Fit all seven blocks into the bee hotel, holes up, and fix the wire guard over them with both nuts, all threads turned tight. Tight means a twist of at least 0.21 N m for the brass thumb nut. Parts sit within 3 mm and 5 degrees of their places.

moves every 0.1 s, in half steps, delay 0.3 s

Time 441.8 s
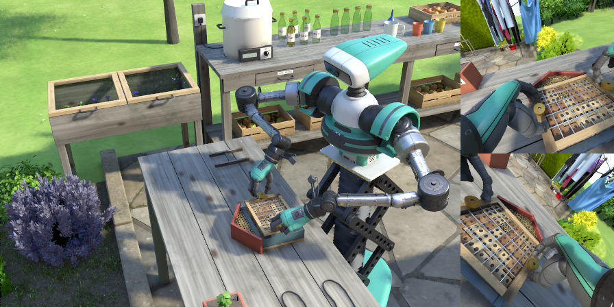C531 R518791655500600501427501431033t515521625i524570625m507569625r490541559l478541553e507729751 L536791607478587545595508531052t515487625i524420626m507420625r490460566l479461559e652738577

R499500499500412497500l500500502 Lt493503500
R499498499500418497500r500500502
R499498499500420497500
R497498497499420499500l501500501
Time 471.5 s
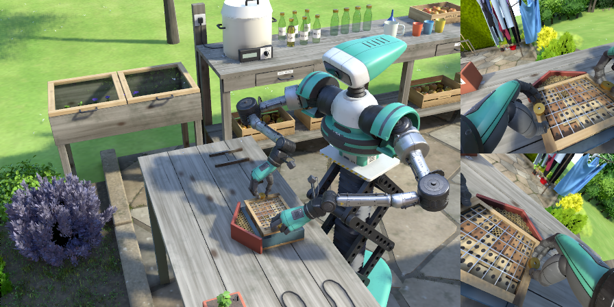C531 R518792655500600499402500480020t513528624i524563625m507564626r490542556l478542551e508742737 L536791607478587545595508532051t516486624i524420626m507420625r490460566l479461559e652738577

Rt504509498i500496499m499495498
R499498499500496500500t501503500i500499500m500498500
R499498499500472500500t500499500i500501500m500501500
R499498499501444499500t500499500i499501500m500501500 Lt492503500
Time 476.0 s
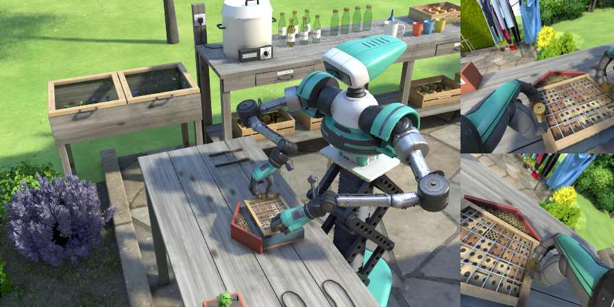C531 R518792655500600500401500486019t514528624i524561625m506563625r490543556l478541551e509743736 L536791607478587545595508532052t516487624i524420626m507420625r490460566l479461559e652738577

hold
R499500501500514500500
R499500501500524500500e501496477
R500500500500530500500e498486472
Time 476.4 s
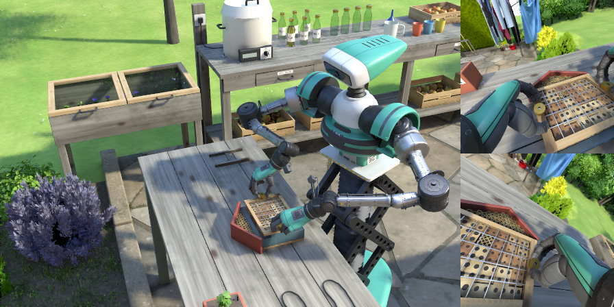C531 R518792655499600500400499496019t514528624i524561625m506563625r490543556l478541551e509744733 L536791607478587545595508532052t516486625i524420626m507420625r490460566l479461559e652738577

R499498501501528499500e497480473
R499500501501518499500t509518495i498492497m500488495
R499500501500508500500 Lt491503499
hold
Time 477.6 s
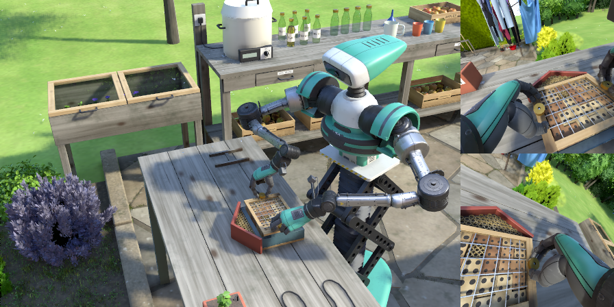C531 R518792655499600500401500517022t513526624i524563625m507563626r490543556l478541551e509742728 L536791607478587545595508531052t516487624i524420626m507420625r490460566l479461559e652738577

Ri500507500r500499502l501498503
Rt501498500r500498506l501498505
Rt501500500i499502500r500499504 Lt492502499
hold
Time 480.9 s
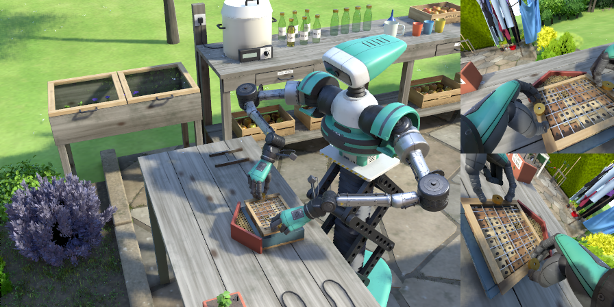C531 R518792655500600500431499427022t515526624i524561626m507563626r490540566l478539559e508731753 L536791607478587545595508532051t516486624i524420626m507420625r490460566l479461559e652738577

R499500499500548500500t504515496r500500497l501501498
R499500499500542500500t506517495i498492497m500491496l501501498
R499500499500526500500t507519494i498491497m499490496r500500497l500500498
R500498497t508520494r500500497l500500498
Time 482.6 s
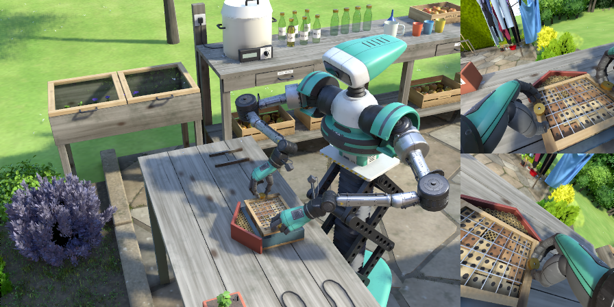C531 R518792655500600500401500483018t509529624i523561625m506562625r490542556l478542551e507735736 L536791607478587545595508531052t516487625i524420626m507420625r490460566l479461559e652738577

R500500497500524500500
R500500497500530500500
R501498496500528500500
R500498494500520500500t516521493i498489496
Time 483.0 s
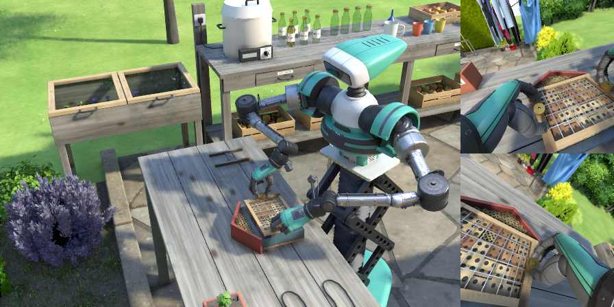C531 R518792655500600500400500492018t509529624i524562625m506561625r490543556l478542551e507736734 L536791607478587545595508531052t516487625i524420626m507420625r490460566l479461559e652738577

hold
Ri497488496m500492497
Lt493503499
Rt512515496i497491497m500494498
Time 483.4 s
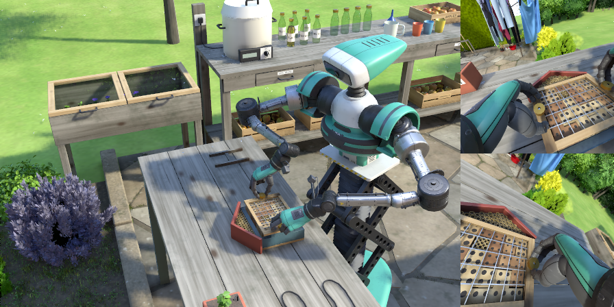C531 R518792656499600500400499505017t509529624i525562625m506560625r490543556l478542551e508738731 L536791607478587545595508531052t515487625i524420626m507420625r490460566l479461559e652738577

Rt505505499i499497499m500498499
Rt500499500i501500500m500501500
Rt501499500i500501500m500501500 Lt493503500
Rt502499500i500502500m500502500
Rt502498500i500503500m500502500
Rt503495500i500506500m500507500r500499501l500499501
Rt505494500i499506500m500509499r500497503l501498503
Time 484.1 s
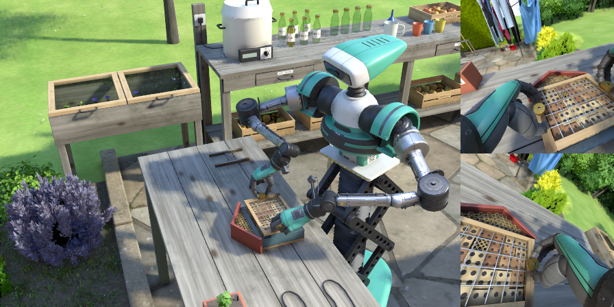C531 R518792655499600500400499505021t507527624i525564626m506563625r490543556l478542551e508738730 L536791607478587545595508532052t516487624i524420626m507420625r490460566l479461559e652738577

Rt505496501r500498506l500498505
Rt504499501m501503500r500499504l500499503
Ri500501500r500500503l500500502
Rt501501500r500500502l501500502
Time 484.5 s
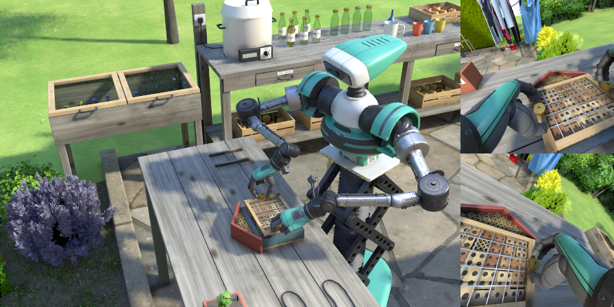C531 R518791655499600499400500505035t512521624i524570626m506571625r490540559l479540554e508738730 L536791607478587545595508532052t516487624i524420626m507420625r490460566l479461559e652738577

R501500499t501501500m500499500r500500502
Rr500500502l500500502 Lt492502500
Rr500500502l500500502
R499500499r500500502
Rr500500502l500500501
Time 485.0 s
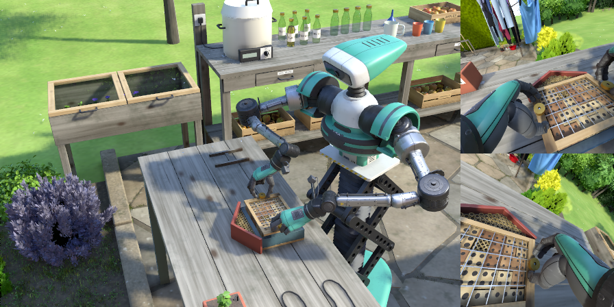C531 R518791655499600500400500505035t515522625i524571626m507571625r490540563l479539557e508738730 L536791607478587545595508531052t516487624i524420626m507420625r490460566l479461559e652738577

Rt500498500i500503500m500503500
R499498499t500497500 L501506499
R499494499e498488496 L501494499
R499484499e496480499 L500482500
R500474500e494474500 L500472500
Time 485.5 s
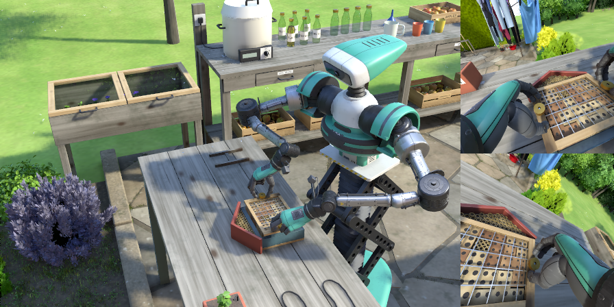C531 R518791655500600500400500505038t515521625i524574626m506573625r490540566l478539559e508738730 L536791607478587545595508531051t516486624i524420626m507420625r490460566l479461559e652738577

R501468501e494466498 L500466500t503500501
R501468501e494462498 L500466500t506499501
R500478500e497472497 L500476500t506498500
R500492500501500499500
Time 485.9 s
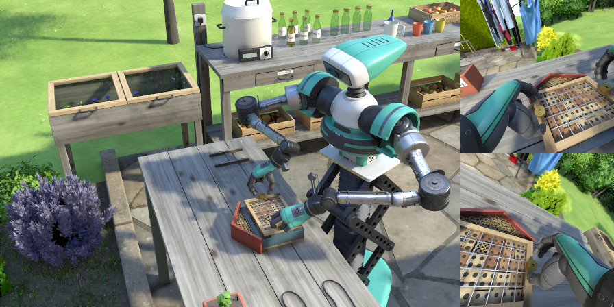C531 R518787655500600499400500505040t515519625i524574626m506574625r490540566l478539559e507733729 L536787607478587544595508532054t509488624i524420626m507420625r490460566l479461559e653737577

hold
hold
hold
hold
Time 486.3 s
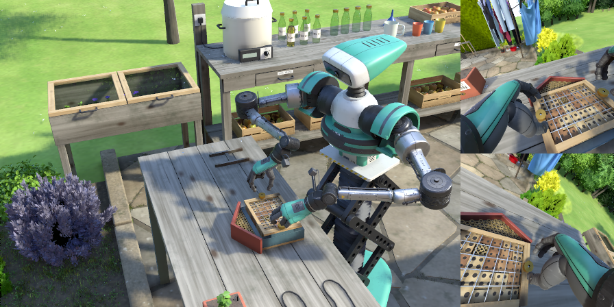C531 R518784655500600500400500505040t515519625i524574626m506574625r490540566l478539559e506729729 L536784607477587544595509531051t515486624i524420626m507420625r490460566l479461559e653736576

R501498501
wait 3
R500484500t500495500i500505500m500505500e499480499 L500482500t500506500i500495500m500494500
R500462500t500490500i500510500m500511500e497454497 L500462500t500511500i500489500m500489500
R500428500t500485500i500515500m500515500e497422500 L500428500t500511500i500490500m500490500
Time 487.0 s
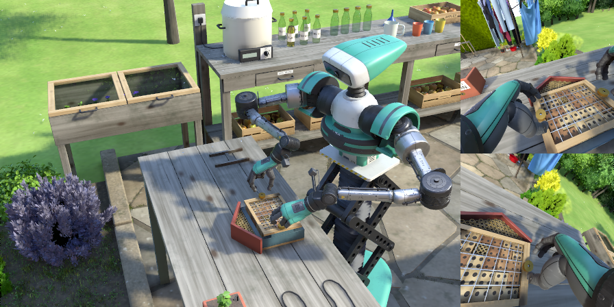C531 R518784655500600500400500505040t515519625i524574626m506574625r490540566l478539559e506729729 L536784607478587544595508531051t515486624i524420626m507420625r490460566l479461559e653736576

R501406501t500487500i500512500m500512500e504404498 L500406500t500506500
R501416501e507410504 L500414500
R501446501e510436501 L500446500
R500476500 L499476501
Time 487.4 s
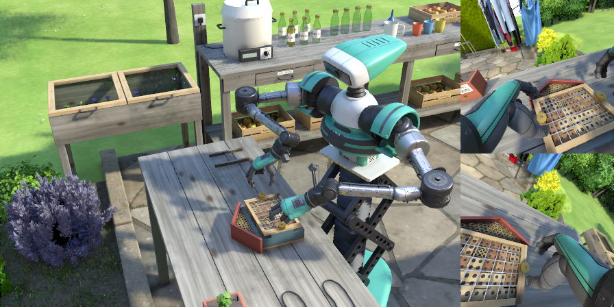C531 R518774655500600500400500505065t515507625i524587626m507587625r490540566l478539559e506715729 L536773606477587544595509532072t515497624i524409626m507409625r490460566l479461559e654732576

hold
hold
hold
hold
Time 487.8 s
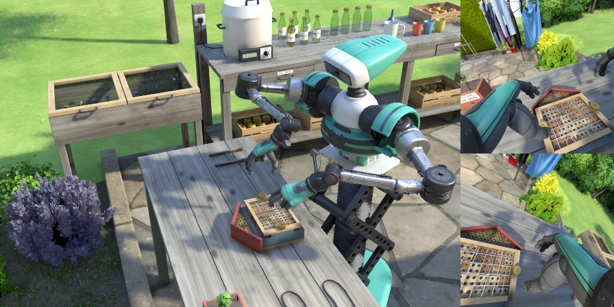C531 R518764655500600500400500505075t515501625i524591626m507591625r490540566l478539559e507707729 L536764607478587544595508531074t515498624i524409626m507408625r490460566l479461559e653730576

hold
hold
hold
hold
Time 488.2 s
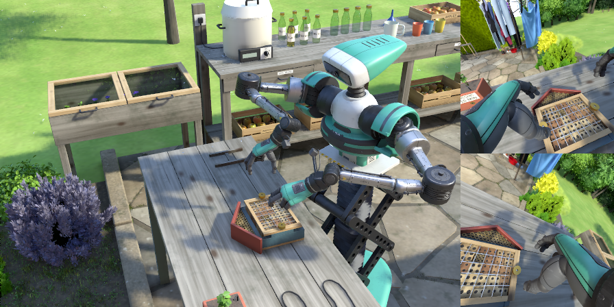C531 R518764655500600500400500505075t515501625i524591626m507591625r490540566l478539559e507707729 L536764606478587544595508531074t515498624i524409626m507408625r490460566l479461559e653730576

hold
hold
hold
hold
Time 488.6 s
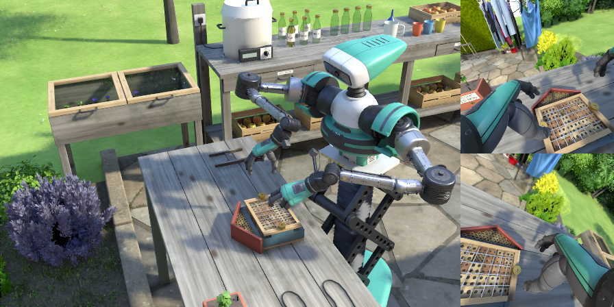C531 R518764655500600500400500505075t515501625i524591626m507591625r490540566l478539559e507707729 L536764606478587544595508531074t515498624i524409626m507408625r490460566l479461559e653730576

hold
hold
hold
hold
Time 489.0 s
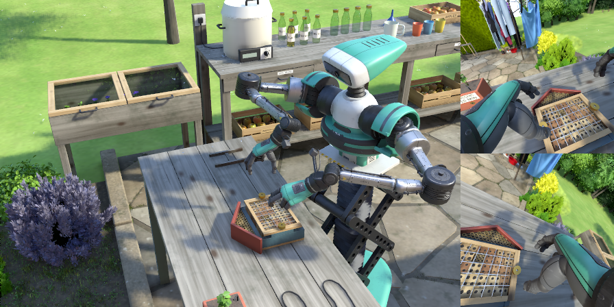C531 R518764655500600500400500505075t515501625i524591626m507591625r490540566l478539559e507707729 L536764606478587544595508531074t515498624i524409626m507408625r490460566l479461559e653730576

done
